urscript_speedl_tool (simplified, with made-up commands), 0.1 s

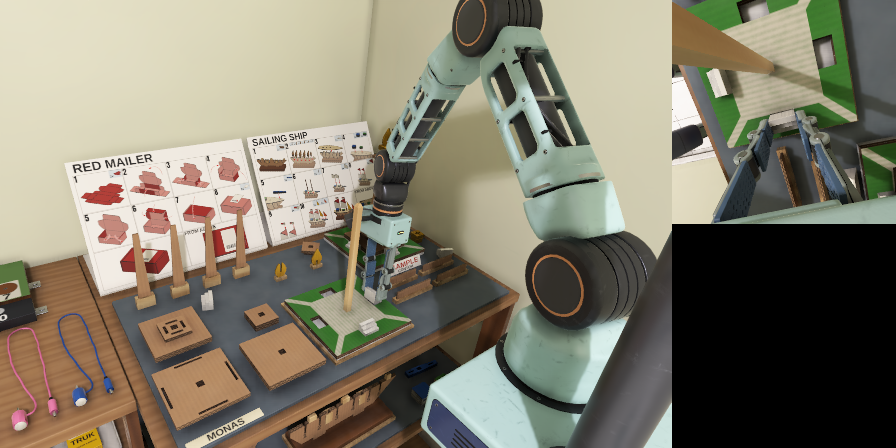R 135 613 842, -3 99 -11, -59 7 81, 35. Base. Camera 674, 4 48 88, 100 -8 0

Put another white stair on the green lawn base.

speedl(in_tool([0.009, -0.005, 0.008, -0.10, -0.13, 0.00]), a=5)
rq_move(197)
set_base([0.000, 0.000, 0.00])
